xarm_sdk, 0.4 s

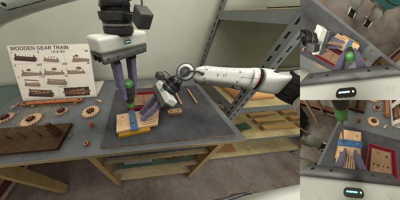R 460 -58 62, 0 66 -75, 100 1 0, 30. L 425 -12 225, 1 1 -100, -60 80 1, 31. Base. Camera 152 -20 423, 74 -17 -65, -23 -97 0
right.set_servo_cartesian([460.1, -57.8, 62.2, 179.8, -41.1, 90.5])
right.set_gripper_position(199)
left.set_servo_cartesian([424.8, -12.0, 224.9, 179.5, 0.7, -143.1])
left.set_gripper_position(204)
base.move(0.0, 0.0, 0.0)

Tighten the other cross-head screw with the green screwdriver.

right.set_servo_cartesian([460.2, -57.6, 61.0, 179.5, -40.8, 90.7])
right.set_gripper_position(198)
left.set_servo_cartesian([426.7, -10.2, 223.9, 180.0, 0.5, -141.2])
left.set_gripper_position(0)
